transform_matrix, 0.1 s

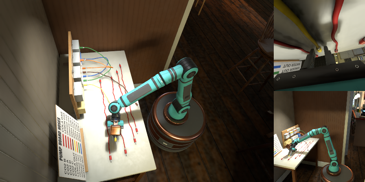R 768 217 18, 16 72 -67, -98 22 0, 28. Camera 908 648 1229, -28 -52 -81, -94 31 12
matrix: -0.150 -0.976 0.160 0.768 -0.656 0.220 0.722 0.217 -0.740 0.003 -0.673 0.018; gripper: 0.028

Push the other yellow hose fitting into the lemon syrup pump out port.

matrix: -0.150 -0.976 0.159 0.768 -0.657 0.219 0.721 0.217 -0.739 0.004 -0.674 0.016
